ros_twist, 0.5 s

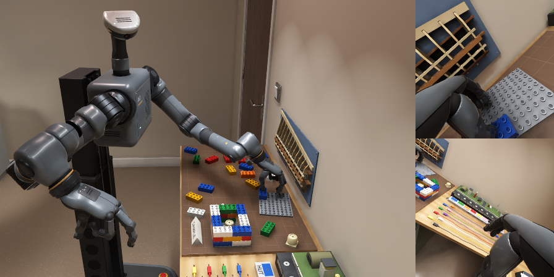R 211 -685 322, 0 0 -100, 100 0 0, 96, tips 17 -13 122, 29 106 123, 6 107 125, -13 40 67. L 648 -11 57, 1 -1 -100, -100 2 -1, 42, tips 15 -17 124, 26 -76 125, 6 -76 124, -13 -40 66. Base. Camera 477 -1283 825, -7 91 -40, 100 8 2

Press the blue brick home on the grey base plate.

right_twist: {linear: {x: 0.000, y: 0.000, z: 0.000}, angular: {x: 0.00, y: 0.00, z: 0.00}}
right_gripper: {position: 0.096}
right_thumb: {thumb_x: 0.000, thumb_y: 0.000, thumb_z: 0.000}
right_index: {index_x: 0.000, index_y: 0.000, index_z: 0.000}
right_middle: {middle_x: 0.000, middle_y: 0.000, middle_z: 0.000}
right_ring: {ring_x: 0.000, ring_y: 0.000, ring_z: 0.000}
left_twist: {linear: {x: -0.001, y: 0.000, z: -0.030}, angular: {x: 0.00, y: 0.00, z: 0.00}}
left_gripper: {position: 0.042}
left_thumb: {thumb_x: 0.002, thumb_y: 0.000, thumb_z: 0.000}
left_index: {index_x: 0.000, index_y: 0.000, index_z: 0.000}
left_middle: {middle_x: 0.000, middle_y: 0.000, middle_z: 0.000}
left_ring: {ring_x: 0.000, ring_y: 0.000, ring_z: 0.000}
cmd_vel: {linear: {x: 0.000, y: 0.000}, angular: {z: 0.000}}
